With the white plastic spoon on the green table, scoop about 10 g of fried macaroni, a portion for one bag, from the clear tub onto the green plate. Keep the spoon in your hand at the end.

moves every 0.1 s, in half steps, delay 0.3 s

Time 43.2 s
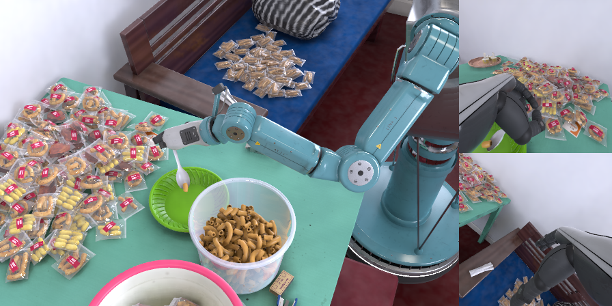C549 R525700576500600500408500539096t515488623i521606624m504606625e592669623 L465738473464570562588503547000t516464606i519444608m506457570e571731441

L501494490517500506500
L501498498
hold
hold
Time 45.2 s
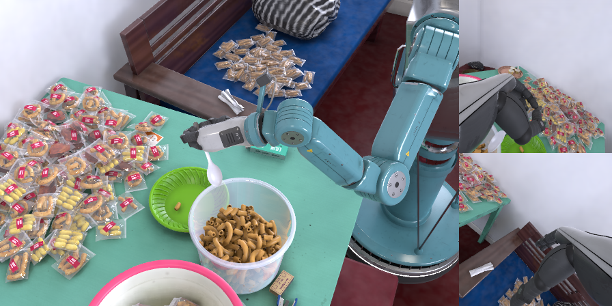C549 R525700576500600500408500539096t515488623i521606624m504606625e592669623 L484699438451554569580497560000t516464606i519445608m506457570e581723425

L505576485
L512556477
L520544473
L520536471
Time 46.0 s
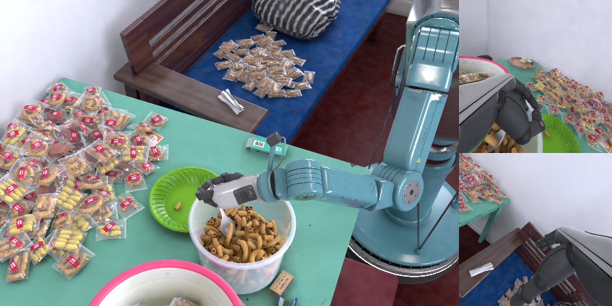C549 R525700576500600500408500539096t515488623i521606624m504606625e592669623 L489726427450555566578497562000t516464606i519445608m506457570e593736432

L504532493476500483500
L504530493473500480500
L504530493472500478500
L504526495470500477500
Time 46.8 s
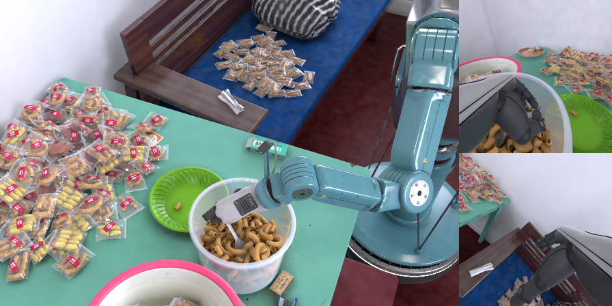C549 R525700576500600500408500539096t515488623i521606624m504606625e592669623 L494741421465582546578498563000t516464606i519445608m506457570e595732427

L501508496473500480500
L503502497475500481500
L503498497478500484500
L503490497482500485500
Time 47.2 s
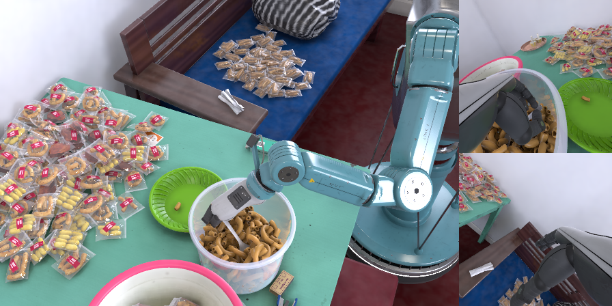C549 R525700576500600500408500539096t515488623i521606624m504606625e592669623 L495745420479594526577499564000t517464606i519445608m506457570e592726423

L503480499485500489500
L499464504t499494497i501505497
L494452511
L488442517506500502500t499493497i501507497m500500499
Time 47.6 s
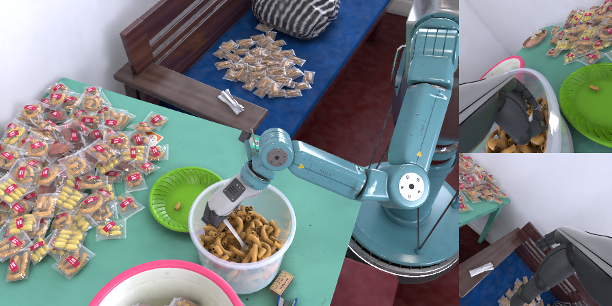C549 R525700576500600500408500539096t515488623i521606624m504606625e592669623 L496745419491599511577500564000t517465606i519445608m506457570e588721420

L482442523509500505500e475468494
L476452528504502501500t501497499i500503498
L474466533495502496500
L473474535490500492500
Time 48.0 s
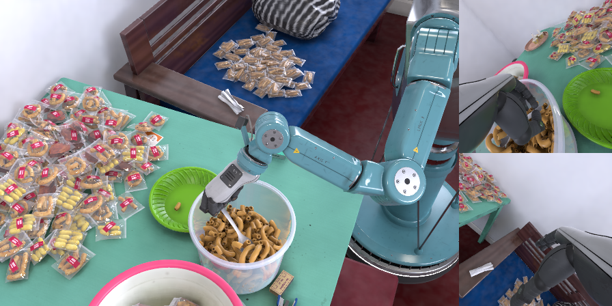C549 R525700576500600500408500539096t515488623i521606624m504606625e592669623 L495736420493599508577500564000t515464606i519445608m506457570e584715419

L476480532488500492500m500500501
L486488516491500495500
L496496505
hold
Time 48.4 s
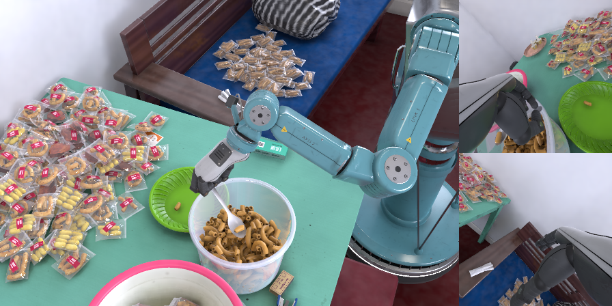C549 R525700576500600500408500539096t515488623i521606624m504606625e592669623 L489728427495600506577500563000t515464606i519445608m506457569e577705418

hold
hold
hold
hold
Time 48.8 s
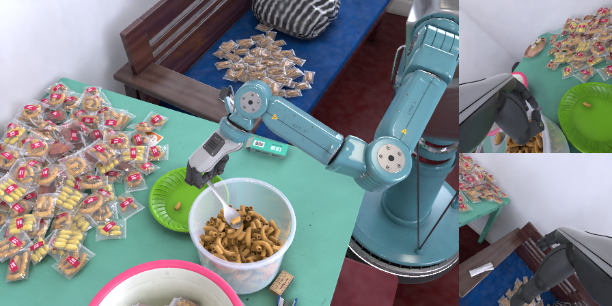C549 R525700576500600500408500539096t515488623i521606624m504606625e592669623 L488726429497600502577501563000t515464606i519445608m507457570e574701418

L490494518493500496500
L480488533485500493500
L474484540482498492500
L473486542482500492500
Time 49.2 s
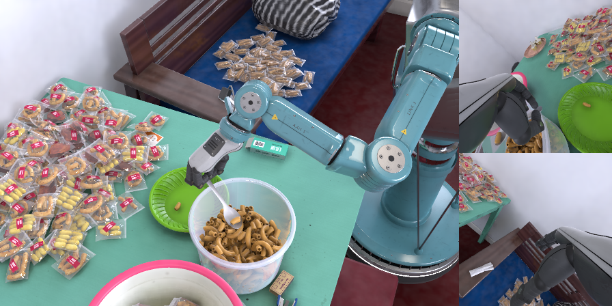C549 R525700576500600500408500539096t515488623i521606624m504606625e592669623 L488727429497600502577501563000t515464606i519445608m507457570e574701418

L471484547483500494500
L469484553487500496500
L462486561
L458488568501500503500
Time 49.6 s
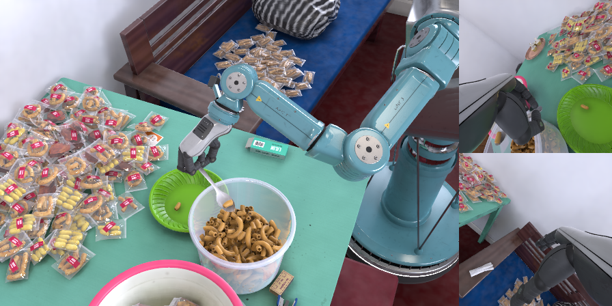C549 R525700576500600500408500539096t515488623i521606624m504606625e592669623 L483724436503600491577503563000t515464606i519445608m507457570e563701426

L456490574505500504500
L455492576507500504500
L454500573508502507500
L458514568510502508500
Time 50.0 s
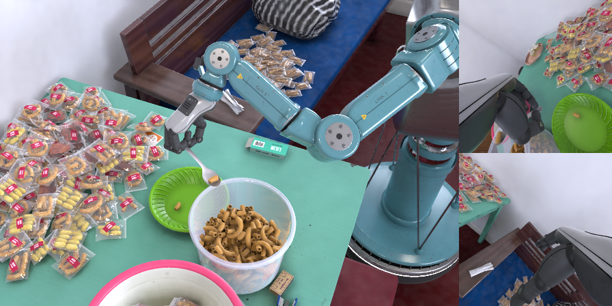C549 R525700576500600500408500539096t515488623i521606624m504606625e592669623 L476721448505599486577505563000t515464606i519445608m507457570e552703439

L467534554510500508500
L474550540510500508500
L483562524511500506500
L490566511511500506500
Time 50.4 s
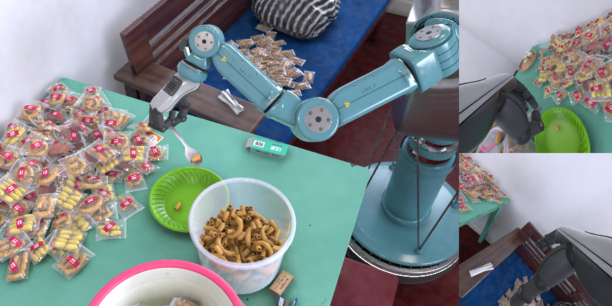C549 R525700576500600500408500539096t515488623i521606624m504606625e592669623 L466721464501600492577504563000t515464606i519445608m507457570e545703453

L496570505508500507500e519530487
L497570503508500507500e520528486
L497564503512500508500
L497556501516500510500
